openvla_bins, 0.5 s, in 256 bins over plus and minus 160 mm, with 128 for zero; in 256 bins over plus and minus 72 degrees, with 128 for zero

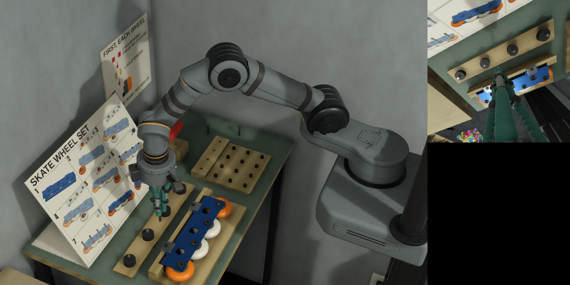R -150 183 1619, -2 75 66, 13 -66 74, 7. Base. Camera 1304, 1 -75 -66

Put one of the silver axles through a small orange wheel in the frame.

154 159 74 129 102 104 0 128 128 128
